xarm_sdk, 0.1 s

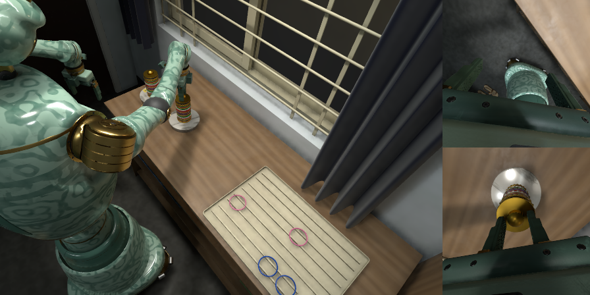R 610 -92 170, 0 0 -100, 95 31 0, 38. L 423 279 165, 1 0 -100, 17 -98 0, 110. Base. Camera -182 -610 980, 58 23 -78, 42 -90 5
right.set_servo_cartesian([609.9, -92.0, 170.3, -179.9, -0.2, 108.1])
right.set_gripper_position(292)
left.set_servo_cartesian([423.0, 279.5, 165.3, -180.0, -0.5, 9.9])
left.set_gripper_position(850)
base.move(0.0, 0.0, 0.0)

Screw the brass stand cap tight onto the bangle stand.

right.set_servo_cartesian([610.4, -91.9, 169.7, -180.3, -0.1, 119.1])
left.set_servo_cartesian([422.8, 279.4, 165.4, -180.0, -0.5, 10.0])
base.move(-0.2, -0.1, 0.0)
